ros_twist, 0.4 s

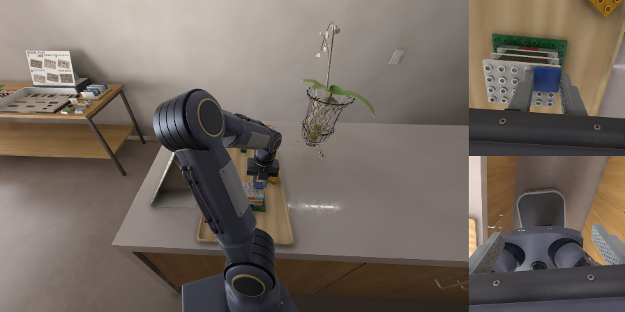R 368 -79 444, 0 0 -100, 0 -100 0, 110. L 193 479 105, -2 -1 -100, 95 -31 -1, 31. Base. Head 76 44. Camera -9 79 681, 17 70 -70, 97 -24 0

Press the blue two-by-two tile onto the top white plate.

right_twist: {linear: {x: 0.001, y: 0.003, z: 0.000}, angular: {x: 0.00, y: 0.00, z: 0.00}}
right_gripper: {position: 0.110}
left_twist: {linear: {x: 0.002, y: 0.002, z: 0.010}, angular: {x: 0.00, y: -0.01, z: 0.01}}
left_gripper: {position: 0.046}
cmd_vel: {linear: {x: 0.000, y: 0.000}, angular: {z: 0.000}}
head: {pan: 0.00, tilt: 0.00}
